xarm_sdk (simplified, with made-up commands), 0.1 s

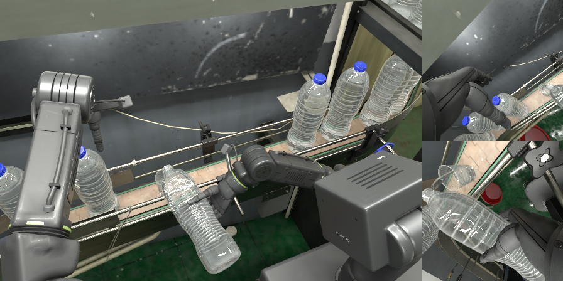R 393 171 1047, -9 100 0, 0 0 -100, 75, tips 6 1 105, 20 90 104, 4 88 105, -10 89 102, -24 89 85. L 487 330 1312, 0 0 -100, -100 0 0, 81, tips 13 10 103, 18 -89 104, 3 -90 105, -11 -90 102, -24 -88 86. Camera -32 289 1842, 59 -24 -77, -37 -93 0
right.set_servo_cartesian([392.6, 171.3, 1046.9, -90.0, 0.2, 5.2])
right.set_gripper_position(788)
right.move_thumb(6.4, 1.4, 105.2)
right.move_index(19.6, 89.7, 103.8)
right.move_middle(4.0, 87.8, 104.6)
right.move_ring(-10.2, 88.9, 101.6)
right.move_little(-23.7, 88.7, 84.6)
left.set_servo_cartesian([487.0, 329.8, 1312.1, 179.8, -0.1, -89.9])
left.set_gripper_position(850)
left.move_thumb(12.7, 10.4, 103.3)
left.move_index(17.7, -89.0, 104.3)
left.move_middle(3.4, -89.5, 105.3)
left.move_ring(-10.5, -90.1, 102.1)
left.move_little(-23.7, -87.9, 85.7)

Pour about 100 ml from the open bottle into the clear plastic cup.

right.set_servo_cartesian([392.2, 171.1, 1048.6, -90.1, 0.7, 5.2])
right.set_gripper_position(630)
right.move_thumb(14.0, 38.3, 102.5)
right.move_index(17.2, 65.8, 108.2)
right.move_middle(3.4, 69.4, 104.1)
right.move_ring(-10.6, 82.1, 103.2)
right.move_little(-23.7, 88.5, 84.7)
left.set_servo_cartesian([486.6, 329.4, 1312.4, 179.9, 0.0, -89.9])
